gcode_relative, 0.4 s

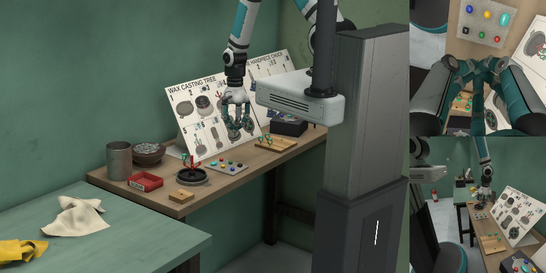R 465 13 149, -7 3 -100, 89 -45 -8, 7, tips 0 -13 146, 13 -3 146, 6 9 145, -6 10 144, -12 -3 146. Base. Camera -1045 1407 865, 72 -60 -35, -64 -77 1

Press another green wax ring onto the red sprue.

G91 G1 X4.7 Y89.9 Z5.0 A-0.1 B0.1 C19.6 S24.3
M100 (index) -1.0 -0.4 -1.0
M100 (middle) 0.2 -0.1 1.0
M100 (ring) -1.0 -0.1 1.0
M100 (little) 0.1 -0.2 -1.0
